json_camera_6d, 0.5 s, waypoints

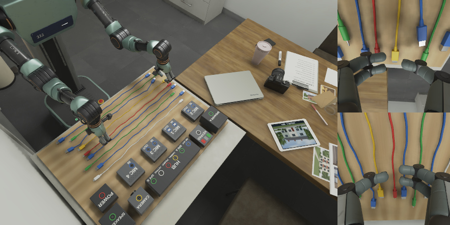R -321 120 1026, -9 53 84, 75 59 -30, 17, tips 0 -17 130, 12 16 131, -12 16 131. L -25 -198 1259, 3 46 89, -75 -58 33, 25, tips 0 22 129, 12 -20 131, -12 -21 131. Base. Camera 1006, 8 -53 -84
{"right": {"position": [-0.321, 0.120, 1.026], "rotation": [0.656, -0.607, 0.449, 0.750, 0.592, -0.296], "gripper": 0.017, "thumb": [0.000, -0.017, 0.130], "index": [0.012, 0.016, 0.131], "middle": [-0.012, 0.016, 0.131]}, "left": {"position": [-0.025, -0.198, 1.259], "rotation": [-0.666, 0.670, -0.328, -0.745, -0.582, 0.326], "gripper": 0.025, "thumb": [0.000, 0.022, 0.129], "index": [0.012, -0.020, 0.131], "middle": [-0.012, -0.021, 0.131]}, "base": [0.000, 0.000, 0.000]}

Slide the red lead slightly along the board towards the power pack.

{"right": {"position": [-0.329, 0.136, 1.040], "rotation": [0.650, -0.617, 0.444, 0.757, 0.582, -0.298], "gripper": 0.012, "thumb": [0.000, -0.014, 0.128], "index": [0.012, 0.014, 0.130], "middle": [-0.012, 0.014, 0.130]}, "left": {"position": [-0.026, -0.199, 1.260], "rotation": [-0.666, 0.670, -0.328, -0.745, -0.583, 0.324], "gripper": 0.025, "thumb": [0.000, 0.021, 0.129], "index": [0.012, -0.020, 0.130], "middle": [-0.012, -0.021, 0.131]}, "base": [0.000, 0.000, 0.000]}
